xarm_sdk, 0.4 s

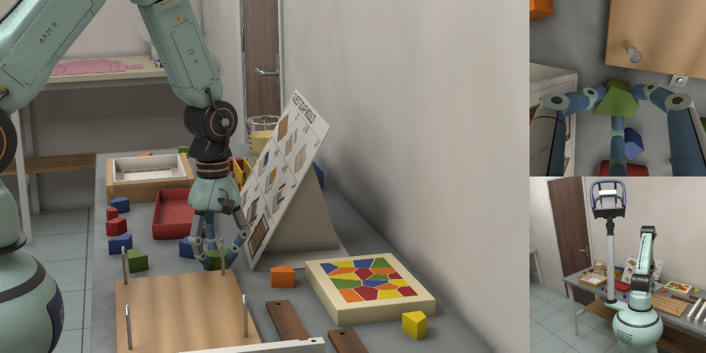R 379 132 36, 0 0 -100, -91 42 0, 36, tips 0 -25 147, 23 14 147, -22 13 147. Base. Camera 134 -1356 586, 21 94 -26, 97 -23 -3
arm.set_servo_cartesian([378.7, 132.2, 36.2, -179.9, 0.0, -114.7])
arm.set_gripper_position(215)
arm.move_thumb(0.0, -25.3, 146.5)
arm.move_index(23.2, 13.8, 146.7)
arm.move_middle(-22.2, 12.9, 146.5)
base.move(0.0, 0.0, 0.0)

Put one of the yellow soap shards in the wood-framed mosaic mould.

arm.set_servo_cartesian([378.9, 132.3, 66.6, -180.0, -0.1, -114.6])
arm.set_gripper_position(124)
arm.move_thumb(0.0, -20.2, 145.2)
arm.move_index(16.6, 10.1, 144.5)
arm.move_middle(-16.0, 9.4, 144.5)
base.move(0.0, 0.1, 0.0)
